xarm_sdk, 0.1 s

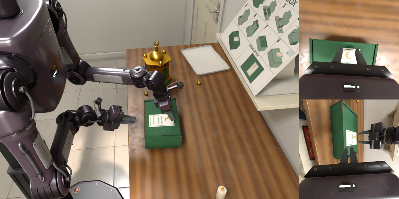R 347 83 992, 83 26 -49, 50 4 87, 6. L 525 124 969, 34 -1 -94, -5 -100 0, 40. Base. Camera 393 -678 1796, 3 74 -67, 100 -8 -4
right.set_servo_cartesian([346.6, 83.3, 992.3, 119.6, -5.6, 104.0])
right.set_gripper_position(50)
left.set_servo_cartesian([524.9, 123.6, 968.7, -179.7, -19.9, -3.1])
left.set_gripper_position(309)
base.move(0.0, 0.0, 0.0)

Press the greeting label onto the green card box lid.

right.set_servo_cartesian([332.8, 51.2, 998.7, 119.7, -5.6, 108.0])
right.set_gripper_position(64)
left.set_servo_cartesian([524.9, 122.1, 963.9, -180.0, -20.0, -3.1])
base.move(-0.2, -0.1, 0.0)
